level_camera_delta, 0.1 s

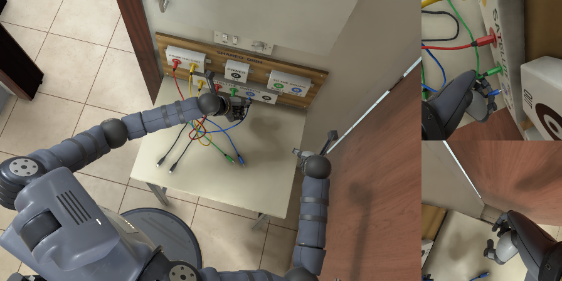R 294 1234 362, -44 72 54, 77 61 -19, 11, tips 18 29 106, 18 65 108, 6 44 74, -10 41 66, -22 40 59. L 144 1278 561, 94 26 21, 29 -95 -12, 0, tips 17 -39 106, 18 -59 109, 7 -45 63, -10 -43 55, -22 -42 51. Base. Camera 1368, 0 95 31, 100 0 0

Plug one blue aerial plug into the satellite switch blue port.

R500500500500500500501t501499500i500500500m500500500r500500500l500500500 L498499490500501501500t505472475i508532473m500500500r500500500l501500500 B500500500
